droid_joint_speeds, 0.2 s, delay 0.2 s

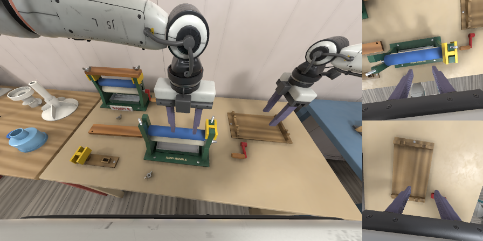R joints 108 60 -114 89 -81 82 -56, 490 -380 159, 0 0 -100, -99 11 0, 70. L joints 114 12 -101 103 -68 80 -100, 373 -8 231, 1 0 -100, -11 -99 0, 58. Torso joints 345. Base. Camera 146 0 548, 63 0 -77, 0 -100 0

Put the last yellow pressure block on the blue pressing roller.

[0.00, 0.00, 0.00, 0.00, 0.00, 0.00, 0.00, 0.45, 0.02, 0.78, -0.22, 0.57, -0.20, -0.05, -0.22, 0.55, 0.000, 0.000, 0.000, 0.00]
